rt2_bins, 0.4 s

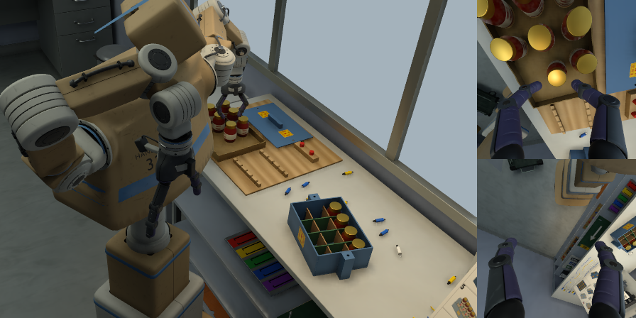R 265 -221 510, 0 0 -100, 0 100 0, 126, tips 0 -74 146, 0 74 147. L -144 674 128, 0 0 -100, 66 75 0, 48, tips 0 33 146, 0 -32 146. Base. Camera 741 -852 1222, -39 71 -59, 85 52 7

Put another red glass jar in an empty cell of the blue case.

0 128 128 128 128 128 128 0 128 128 128 128 128 128 129 127 102 129 129 126 157 128 128 128 128 128 128 128 128 128
